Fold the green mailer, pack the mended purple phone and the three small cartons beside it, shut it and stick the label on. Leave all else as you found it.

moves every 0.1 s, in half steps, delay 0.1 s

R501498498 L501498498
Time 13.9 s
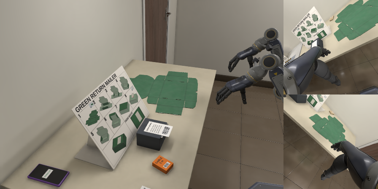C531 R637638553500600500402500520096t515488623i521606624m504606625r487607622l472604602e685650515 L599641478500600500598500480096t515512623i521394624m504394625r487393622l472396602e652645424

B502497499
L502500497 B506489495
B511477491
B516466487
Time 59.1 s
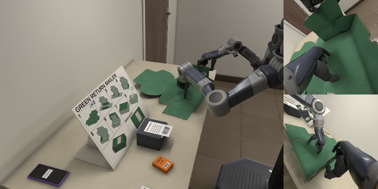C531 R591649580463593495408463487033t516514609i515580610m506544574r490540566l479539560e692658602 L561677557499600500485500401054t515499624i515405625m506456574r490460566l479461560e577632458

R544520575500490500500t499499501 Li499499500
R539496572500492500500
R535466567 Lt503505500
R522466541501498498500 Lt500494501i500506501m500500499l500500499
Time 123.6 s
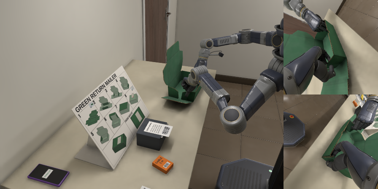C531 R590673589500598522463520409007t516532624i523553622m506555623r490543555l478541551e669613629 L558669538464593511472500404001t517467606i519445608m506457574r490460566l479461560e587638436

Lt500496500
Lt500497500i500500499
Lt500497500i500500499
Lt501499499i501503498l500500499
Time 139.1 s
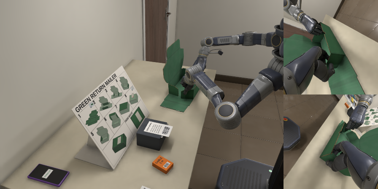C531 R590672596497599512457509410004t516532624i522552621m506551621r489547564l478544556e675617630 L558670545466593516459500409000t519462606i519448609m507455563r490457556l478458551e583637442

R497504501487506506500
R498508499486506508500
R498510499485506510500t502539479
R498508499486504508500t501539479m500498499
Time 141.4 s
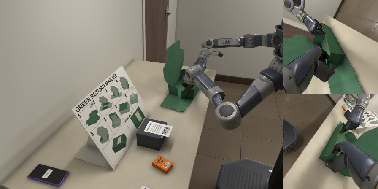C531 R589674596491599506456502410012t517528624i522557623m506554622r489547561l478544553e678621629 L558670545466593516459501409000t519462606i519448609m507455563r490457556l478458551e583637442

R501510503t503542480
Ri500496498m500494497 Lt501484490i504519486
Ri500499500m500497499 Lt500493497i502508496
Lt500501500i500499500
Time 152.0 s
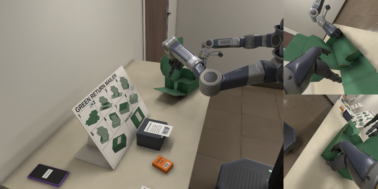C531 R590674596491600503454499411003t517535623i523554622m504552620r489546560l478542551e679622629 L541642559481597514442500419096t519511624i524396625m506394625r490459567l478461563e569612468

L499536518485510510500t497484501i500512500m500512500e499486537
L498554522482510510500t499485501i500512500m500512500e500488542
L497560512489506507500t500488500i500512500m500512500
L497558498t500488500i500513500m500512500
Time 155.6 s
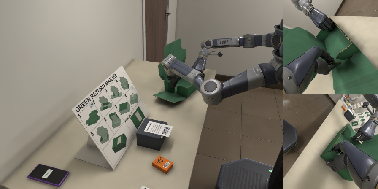C531 R589674595493600506456502410003t517533624i522553621m506550620r489547561l478543551e677621629 L541668560480597514445500416000t515461624i524450625m506449625r490459557l478459552e573625468

Rm500497498 L507516500i494520490r500499499l500499499
L505516499
Rm500496497
Rm500497498 Lt507462478i495520490r500499499
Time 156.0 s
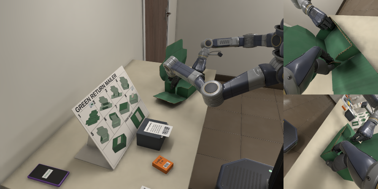C531 R589674595493600506456502410004t517533624i522553621m506550620r489547561l477543551e677621629 L542669560479597514446501416000t514461624i523449625m506449625r490458557l478458551e573625467

hold
hold
R504518505487504506500t496535483i499495498m499498499
R504524505483504509500t496533485i499496499m499499500
R505524508t503533485i500498499m499497498
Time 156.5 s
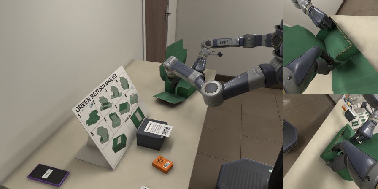C531 R589674595492600504456500410004t517532624i522552621m506550620r488548561l477543551e678622629 L542669560479597514446501416000t514461624i523450625m506449625r490458556l478458551e573625467

R505526508t502532486m500498499r501498499
Ri500499499
Rt501531487i500499500
Rt501530487m500499499
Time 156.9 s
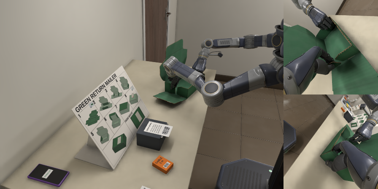C531 R589674595490599504457499410004t518532624i522553622m506550620r489548561l477543551e678622629 L542669560479597514446501416000t514461624i523450625m506449625r490458556l478458551e573625467

Ri500499500
Rt500527489i500501500m500501500
R504528505492506502500t499524491i500502500m500502501
R505528503494506499500t499521493i500503501m500503502
R503528502t499519494
Rt499518494i500503501m500502501l501499500
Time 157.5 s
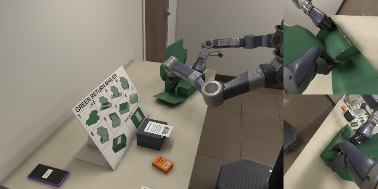C531 R589674595491599506456501410007t518532624i522556622m506553621r489548561l477543551e677622629 L542669560479597514446500416000t515461624i523450625m506449625r490458556l478458551e573625467

Rt498517495
Rt498517495m500502501
Rt498516495
hold
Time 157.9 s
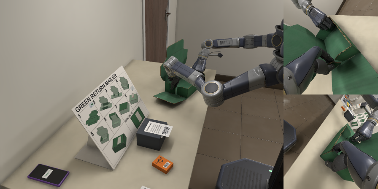C531 R589675595491599505456500410011t518531624i522558623m506555622r489547561l478543550e677622629 L542669560479597514446500416000t515461624i523450625m506449625r490458556l478458551e573625467

R506526506493504500500i501501501
hold
R499500502500500500500t498516496 L501500503500500500500
hold
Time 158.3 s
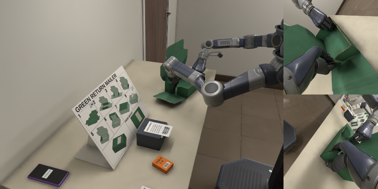C531 R589675595491599506456501410011t518531624i523559624m506555623r489547561l478543550e677622629 L542669560479597514446501416000t515461624i523450625m506449625r490458556l478458551e573625467

hold
L504502498
hold
hold
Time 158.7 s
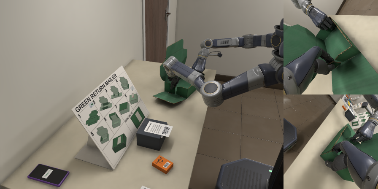C531 R588674596492599507457502410011t518531624i523559624m506556623r489547561l478542551e677621629 L541669561479597514446501416000t515461624i524449626m506449625r490458556l478458551e573625467

R503504499
R504508500495502501500 Lt507466482i495519491m499515491r499499500
R506518501492504502500 L504508498498500499500t506471486i496516493m499512493
R506526501490506501500 L504512498t505475489i496514494m499510495
R508526502 Lt505478491i499512495m499509496
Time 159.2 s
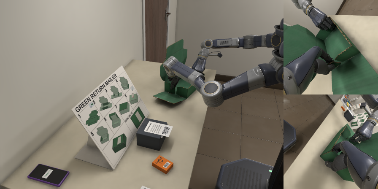C531 R588675595491599504455500410013t518530625i523559624m506556623r489547561l478543550e677623629 L542669560479597514446501416000t514461624i519449626m506448625r489457556l478458551e573625467

L503510499t506481492i501511495m500508496
Lt506482493i501511496
Lt505482493i498510496m500507496
Lt504483494i498509496m499506497
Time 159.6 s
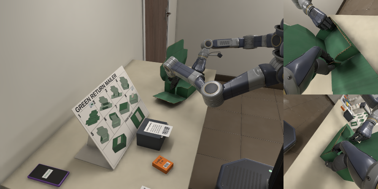C531 R588675595491599505455500410013t518530625i523559624m506556623r489547561l477543550e677623629 L541669560479597514446501416000t515462624i524450626m506449625r489457556l478458551e573625467

hold
Lt504483494i498508497
hold
Lt505484494
hold
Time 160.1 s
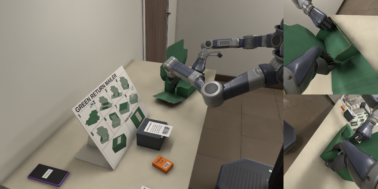C531 R588675595491599505455500410013t518530625i523559624m506556623r489547561l477543550e677623629 L541669560479597514446501416000t515462624i524450626m506448625r489457556l478458551e573626467

Lm500505498
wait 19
Lt505484494i497509496
hold
hold
hold
hold
hold
hold
hold
hold
hold
hold
R507512504t499515496 Lt506479492i497511495m500506497
R507500504493504500500t498510497i500502500m500503501r500497501l501498503 Lt507468484i495516492m499512494r500500501
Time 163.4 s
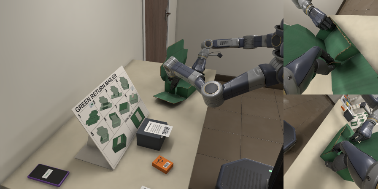C531 R588675595491599505455500410013t518530625i523559624m506556623r489547561l477543550e677623629 L541669560479597514446501416000t515462624i524450625m506448625r489457556l478458551e573626467

R507488504496512502500t498503499i500504501m500506502r501495503l501498505e516496505 Lt509460477i494521489m498516491
R506478506502520504500t497500500m501507502l501497508 Lr501500500
R501470503506522506500l501498507 Li493521489r500500499
R501470503507522504500t498505499i501498500m500496500r500496502
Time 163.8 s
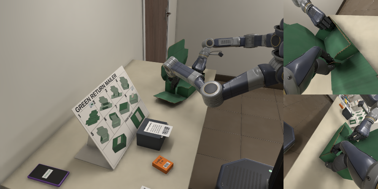C531 R589672596491599508448502415022t517526625i523563625m506562625r490543565l478540557e680619630 L542669561479597514446501416000t515461624i523450625m507448625r490457557l478458551e573626467

R503482502503514502500i501496500m500495500r500497501
hold
R503498502i500496501m500501500
Rt500516496i499498499m500496498
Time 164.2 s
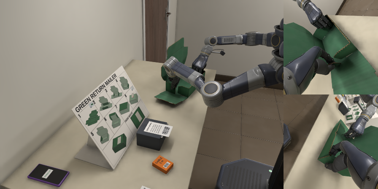C531 R589669597491599511441504419022t516524626i524560625m507560626r490542567l479539559e681618631 L542669561480597514446501416000t515461624i523451625m507448625r490457556l478458551e573626467

Rt502531490i498491496m499488494r500500497l500500498
Rt504544481i497485493m499482491
Rt505546478i497485493m499484491r500500496l501500497
Rt504545478i498491496m498490495r500499496
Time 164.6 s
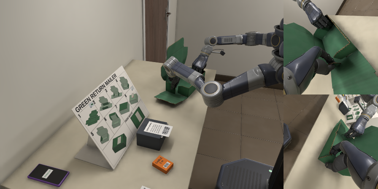C531 R589669597492599512442505419006t516529625i522550621m507550621r489545567l478539558e681617631 L542669561479597514446501416000t515461624i523451625m507448625r490457556l478458551e573626467

Ri499497499m498496498r500499495l501501498 Li494519490m497517490
Rr500499496l500501498
Rm500495497r500499496l500500498
Ri500495498m499494497l500500498
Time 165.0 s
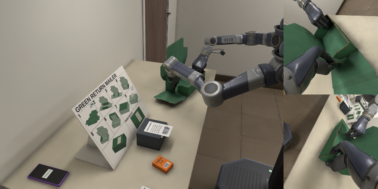C531 R589669597492599513442506419004t516531624i521550621m506549621r489548565l479540555e681617631 L542669561479597514446501416000t515461624i524451625m507448625r490457556l478458551e573626467

Rt503541479l500500498
Rl500501498
R501498498l500501498
R501506498494502506500i499495498
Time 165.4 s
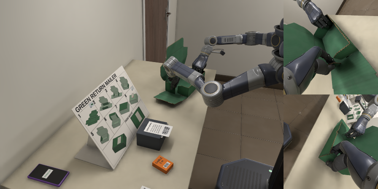C531 R589669597492599513442506419003t516531624i522550622m505550621r489549564l479541552e681617631 L542669561479597514446501416000t515461624i524451625m507449625r490457556l478458551e573626467

R501516498491502507500l500501499
R501520498491502507500
R501518498492502505500t503540479
R499514497i499494497
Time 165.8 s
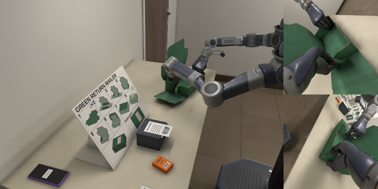C531 R589672597490599510442502419003t516532624i522551622m505550622r489548564l478542551e682621630 L542669561479597514446501416000t515461624i524451625m507448625r490457556l478458551e573626467

R499512497 Lt510460477
R501518498496502502500t503539480e505512496
R501522498e505510496
Rt505539480i498493496m500491494
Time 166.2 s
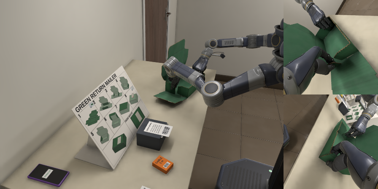C531 R589673597488599509442500419003t515532624i522550622m505550621r488549563l478542551e683621630 L542669561479597514446500416000t515461624i524451625m507448625r490457556l478458551e573626467

hold
hold
R500520500
hold
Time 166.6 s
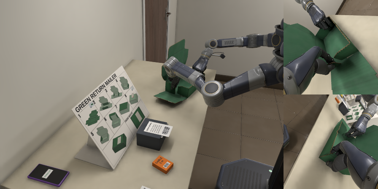C531 R589673597489599509442501419003t515531624i521550621m502550620r489548563l478542551e683621630 L542669561479597514446501416000t515461624i524451625m507448625r490457556l478458551e573626467

hold
R503522502509502493500t504536483i500495498m503493497
R504524505518502485500t504534485i500496499m503494498
R504526505514502488500t503531487i500496499m502494498
R506528506t503528489i500496499m500494498r501499499
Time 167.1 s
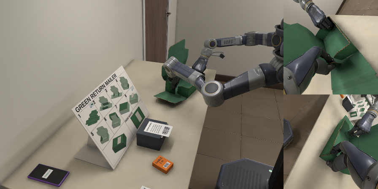C531 R589674598495598519442512420003t516534623i522552622m506552622r489547561l478542551e679617631 L542669561479597514446501416000t515461624i524451625m507448625r490457556l478458551e573626467

Rt502526490i500496499m499494498r500499499
Rt502525491i500497499
Rm500495498r500499499
Rt502525490i499496498m500494498
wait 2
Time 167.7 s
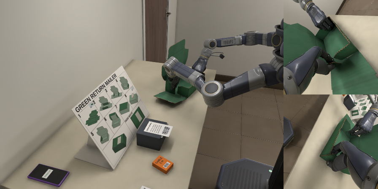C531 R589674598495598519441513420004t516534624i522552622m506552622r489547561l478542551e679617631 L542669561479597514446501416000t515461624i524451625m507448625r490457556l478458551e573626467

R508528507503500495500t502522491i500497499m500495498
R507530509507500492500t502519493i500499500m500497499
R508534510t501517494 Lt511460476
R509536508t501516495i500499500m500497500r500499499
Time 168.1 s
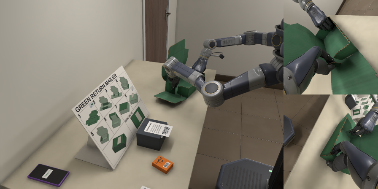C531 R589675598497597522442517420004t516534623i522554623m506553622r489547560l478542550e677616631 L542669560479597514446501416000t515461624i524451625m507448625r490457556l478458551e573626467

Rt501515495i500499500
R509530508m500498500
Rt501514496i500499500r500498499
Ri500500499
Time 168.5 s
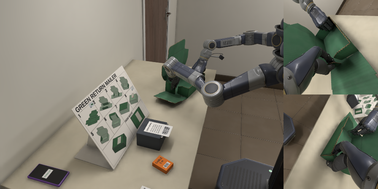C531 R589676598497597524442517420005t515533623i523554623m506553622r489546560l478543549e677616631 L542669560479597514446501416000t516461624i524451625m507448625r490457556l478458551e573626467

hold
Rt501514496i500501500m500499500
Rt501517495i500499500m500498499
Rt502520493i499497499m500496498r501499499
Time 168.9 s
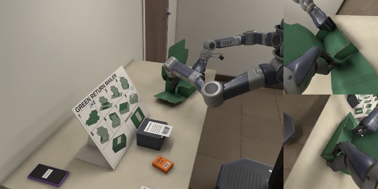C531 R589676598497597524443518420006t515533624i523555623m506553623r489546559l478543549e677616631 L542669560479597514446501416000t516461624i524451625m507448625r490457556l478458551e573626467

hold
Rt502519494i500498500m500497499 L502506501
L508506507497492501500
L514504515498486499500
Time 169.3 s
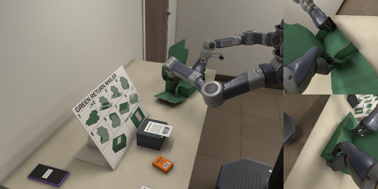C531 R589676598497597524443518420005t516533624i523553623m506553622r490546559l478543549e677616631 L542669561479597513448500414000t516461624i524450625m507448625r490457556l478458551e573626467

Rt501517495i500499500 L515504518498480499500
Rt501514495i500501500m500499500 L512506519498476499500
Rt501513496 L510506518500474500500
Rt501511497i500502501m500500501 L509506517500476500500
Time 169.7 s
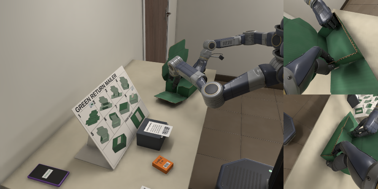C531 R589676598497597524443518420005t515533624i523554623m506553623r490546559l478543549e677616631 L544669564477597509464501407000t517461624i524450626m507449624r490457556l478458551e573627467

Rt501512497 L507512511498484499500
R511522509t501510498m500499500l500500502 L506516506
R511508509495502501500t500503499i500501500m500499499r500499500l500500501 L505516503498498499500
R512494507494500506500t500499500m500500499r500500501 Lt509460476i493521489m498515492
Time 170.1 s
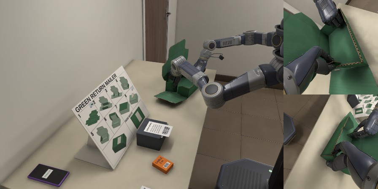C531 R590676598497597523443517420007t515532624i522554623m506553623r490546559l478543549e677616631 L545670566477597508471501404000t517461624i524450626m507450624r490457556l478458551e574627467

R509492505496500507500t500498500i500502500m500502500r500500499
Rt500497500i500503500m500503500r500500499
Rt500497499i500504500m500504500 L500516496
Rt500494499i501508501m500511501r500498500l501498503
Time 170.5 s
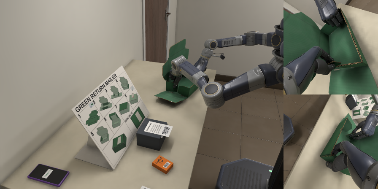C531 R590675598494597522442514420013t515529624i522557623m506556623r489547560l478543550e680617631 L545670566477597508471501404000t517461624i524449626m505449625r490457556l478458551e574627467

Rt500496500i501509502m500511502r500496503l501497504
Ri501508502r501494506l501497505
Rt500498501i500507501m500506501l500499505
R502504501t500497500i500506500m500506500l500500504e499496502
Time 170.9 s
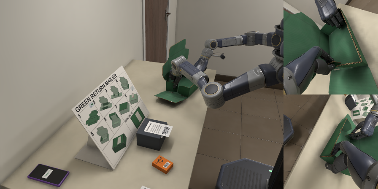C531 R590674598494597521442514420028t515524624i524568625m506568625r490542565l479539555e680617631 L545670566477597508471501404000t516461624i524450626m505449625r490457556l478458551e574627467

R500502500t500497500r500496504l501499503 Le498498499
R500484500r500496504l500500502
R502466501497500501500t500504500i500497500m500496500r500498502l500500502
R505474508484500507500t500507499i500498500m500498500r500501498
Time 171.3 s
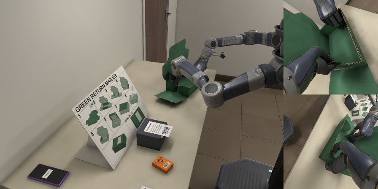C531 R590671598493598521442513420034t515522624i523571625m506571625r490538569l478539559e679615631 L545670566477597508471501404000t516461624i524449626m505449625r490457556l478458551e573626466

R503492511476498513500t501518496i499493499m500493498r500501496l500500499 Lt508461477m499514492
R502502508482498510500t503530489i499486496m500487495r500500496l501500497
R501502503493500503500t504532487i498484495m499484494r500500497
Rt502522491i499491497m500492497r500500497l501501497
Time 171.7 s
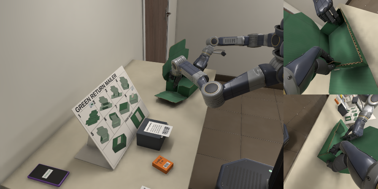C531 R591670600487599509442500418005t517538621i522558622m506558621r490539564l479539557e685621630 L545670567477597508471501404000t517461624i524449626m507450625r490457556l478458551e573626466

Rt498490503i501509503m500508504r500501502l500500503
Rt500504499i501502502m500502503r500501501l500500502
Rt502519492i500494499m500494499r500501499l500501500
Rt504532484i498484494m499485493r500500497l500500497
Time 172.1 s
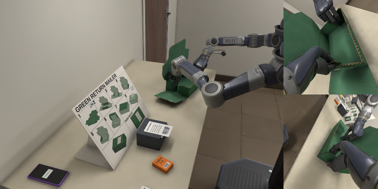C531 R590670600487599509442500418009t516536622i523560624m506560623r490540564l479540558e685621630 L545670566477597508471501404000t517461624i524450626m507450625r490457556l478458551e573626466

R501500498i498488495r500500497l501500498 L501500498500500500500
R499498497t503531484i498487495m500487494r500500497l500501498 L501500498
Rl501501498
Ri498486495r500500497l500500498
